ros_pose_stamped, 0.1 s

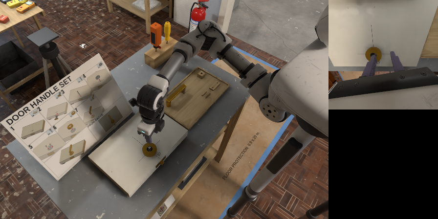R 486 379 112, 0 1 -100, 38 -92 -1, 40. Base. Camera 92 652 926, 45 -38 -81, -64 -77 0
pose: {position: {x: 0.4860, y: 0.3795, z: 0.1120}, orientation: {x: -0.981, y: -0.194, z: -0.001, w: 0.003}}
gripper: {position: 0.0397}
base: {forward: 0.0000, left: 0.0000, turn_left: 0.000}

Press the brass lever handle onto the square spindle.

pose: {position: {x: 0.5157, y: 0.3339, z: 0.1112}, orientation: {x: -0.936, y: -0.351, z: -0.002, w: 0.002}}
